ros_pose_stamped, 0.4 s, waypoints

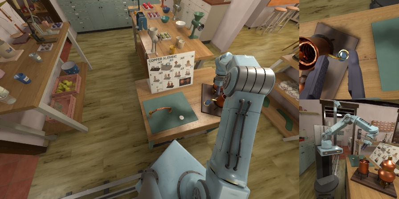R 588 198 1018, -23 -45 -86, -88 47 -1, 32. Camera -12 234 1549, 37 38 -84, 72 -70 0
pose: {position: {x: 0.5884, y: 0.1975, z: 1.0181}, orientation: {x: 0.498, y: -0.827, z: 0.137, w: 0.222}}
gripper: {position: 0.0323}

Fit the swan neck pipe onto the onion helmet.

pose: {position: {x: 0.4965, y: 0.2681, z: 0.9909}, orientation: {x: 0.289, y: -0.920, z: 0.079, w: 0.252}}
gripper: {position: 0.0292}
